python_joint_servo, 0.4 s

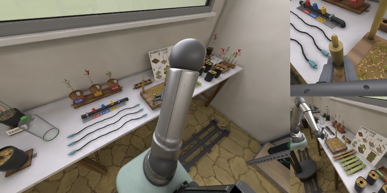R joints 44 25 -16 126 66 71 29, 385 -213 107, 59 57 -57, 70 -72 0, 18. Torso joints 470. Base. Camera 0 108 661, 58 -36 -73, -53 -85 0
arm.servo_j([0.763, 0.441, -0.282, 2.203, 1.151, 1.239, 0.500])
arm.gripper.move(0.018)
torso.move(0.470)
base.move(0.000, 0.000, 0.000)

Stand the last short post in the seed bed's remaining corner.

arm.servo_j([0.766, 0.456, -0.279, 2.204, 1.159, 1.233, 0.484])
arm.gripper.move(0.010)
